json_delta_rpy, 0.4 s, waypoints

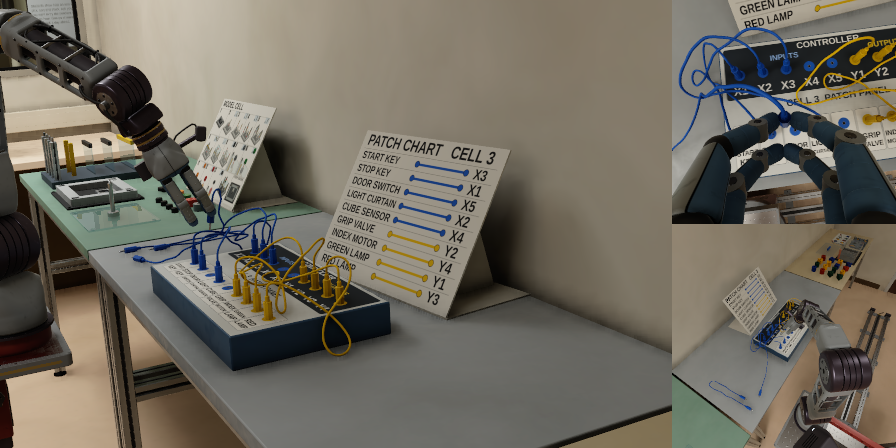R 652 -299 168, 44 -5 -90, -11 -99 0, 8, tips 18 -11 147, 18 13 147, -18 5 146, -18 -7 146. Base. Camera 219 -1824 510, 41 88 -23, 90 -43 -6

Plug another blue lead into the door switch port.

{"arm": {"position": {"x": -1.0, "y": -19.0, "z": -62.1}, "rotation": {"roll": -0.9, "pitch": -7.2, "yaw": -0.6}, "grip": 0.00, "thumb": {"thumb_x": 0.1, "thumb_y": 8.1, "thumb_z": -3.6}, "index": {"index_x": 0.0, "index_y": -12.5, "index_z": -4.9}, "middle": {"middle_x": 0.0, "middle_y": -8.8, "middle_z": -4.7}, "ring": {"ring_x": 0.0, "ring_y": 8.8, "ring_z": -3.9}}}
